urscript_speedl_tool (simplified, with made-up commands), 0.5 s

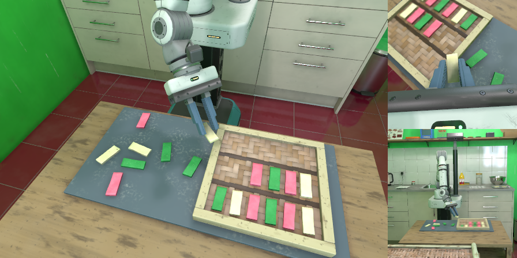R 22 382 360, 33 73 -60, -88 1 -47, 21. Camera 1242, -2 73 68, 100 2 0

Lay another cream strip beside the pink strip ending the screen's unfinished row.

speedl(in_tool([0.061, -0.025, 0.071, -0.50, 0.01, 0.50]), a=5)
rq_move(215)
